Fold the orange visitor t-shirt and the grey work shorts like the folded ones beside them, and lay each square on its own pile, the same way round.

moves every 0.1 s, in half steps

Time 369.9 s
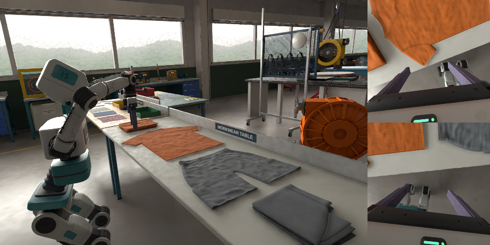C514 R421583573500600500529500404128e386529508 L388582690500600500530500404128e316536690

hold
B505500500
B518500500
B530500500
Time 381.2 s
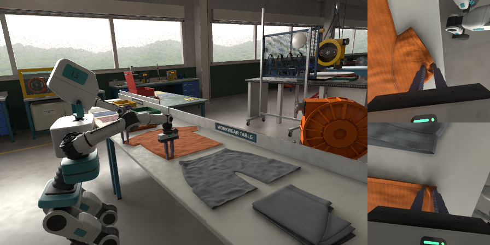C514 R466649607501600501414501448019e423567547 L372649699501600500414501448019e301559709

R500508500
hold
hold
R499508498500500500494 L500508500500500502493
hold
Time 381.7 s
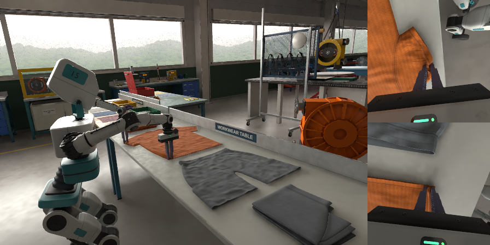C514 R466649607501600501414501448014e423567546 L372649699501600500414500448013e301559709

hold
hold
R500508500498498501493 L498508500500500500493
L498508500500500500493
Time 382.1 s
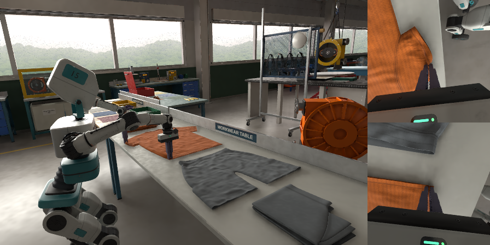C514 R466649607501600501415501448005e423567547 L372649699501600500414500448004e301559709

R500510500 L498508501500500500503
hold
L498508500500500502495
R500508500
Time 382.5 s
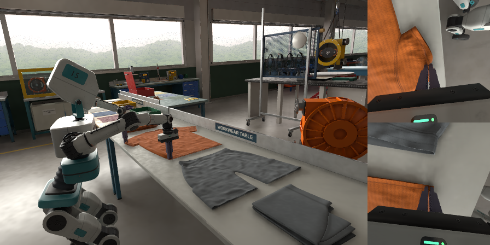C514 R466649607501600500415501448005e423567547 L372649699501600500414501448005e301559709

hold
R500510500
hold
hold
R500508500
hold
R500510500
hold
hold
R500508500
hold
R500510500
hold
hold
R500508500
L498510501
R500510500
hold
L498508501
hold
R500508500
hold
hold
hold
R500510500
hold
hold
hold
hold
R500508500
hold
hold
R500510500
hold
hold
hold
R500508500
hold
hold
R500510500
hold
hold
hold
R500508500
hold
hold
R500510500
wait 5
R500506500 L498504500
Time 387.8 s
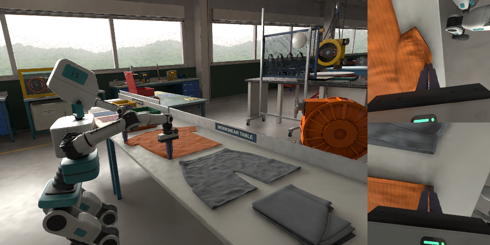C514 R466649607501600500415501448005e423567547 L372649699501600499414501448004e301559709

R498502500 L496498499
R497494497 L494488499501500502500
R493484494 L493476496
R490476491 L489466493
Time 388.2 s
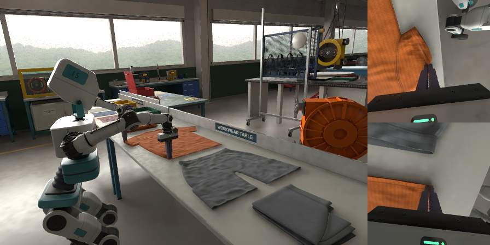C514 R465647607500600500415500448005e423566546 L371646699500600500415500448003e300558708

R486474491500502502500 L484460490
R478476487 L480456487500500502500
R471478483 L475458486
R462480477 L469460483
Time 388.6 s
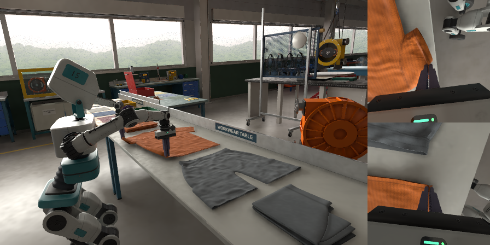C514 R461642604500600500414500448005e422561541 L367637696500600500415500448003e294555705

R457482473 L466460480e465480475
R453484473 L464462477
R452488470 L462464477
R453490473 L462466479
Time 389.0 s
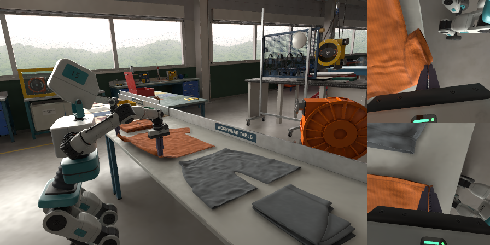C514 R451639598500600500414500448005e420553531 L359629691500600500415500448003e285552699

R453490473e485472466 L464466479
R453492473e483472467 L464468477
R455492473 L462470477
R455492471 L460470476
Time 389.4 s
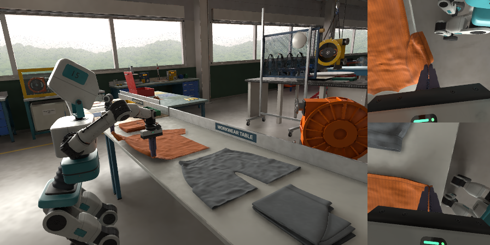C514 R440637592500600500414500448005e417548523 L351621686500600500415500448003e277551693

R453492473 L462470477
R455494473 L464474479
R458496476 L466478480
R466498480 L471482483
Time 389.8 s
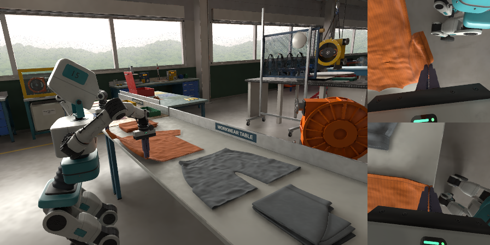C514 R431635586500600500414500448005e414544516 L343615681500600500415500448003e269552686

R473500483 L477486486e482512490
R482500490 L484490490e489516502
R489500493 L491494496e496516509
R495500497 L496498499e500510508
